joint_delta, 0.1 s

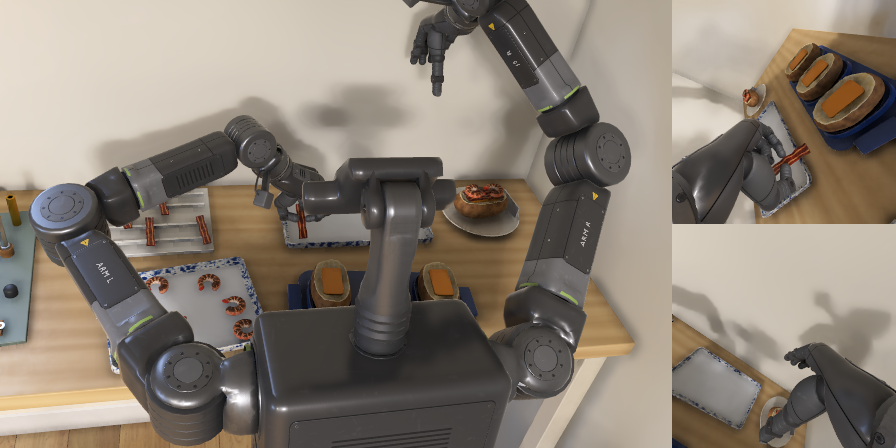R joints 133 31 -74 69 -98 103 -143, 560 -202 1227, 0 0 -100, 100 0 0, 96, tips 15 -12 123, 21 106 124, 4 106 125, -13 107 122, -28 104 102. L joints 105 33 -82 100 103 -62 -30, 497 9 953, 23 -1 -97, 5 100 0, 3, tips 18 -33 107, 18 -58 108, 7 -44 68, -10 -41 60, -21 -41 54. Torso joints 185. Base. Camera -430 213 1732, 74 -22 -63, -19 -98 11

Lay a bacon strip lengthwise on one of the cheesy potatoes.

L520436482529464532594497t500498499i501504498m500500500r500500500l501500499
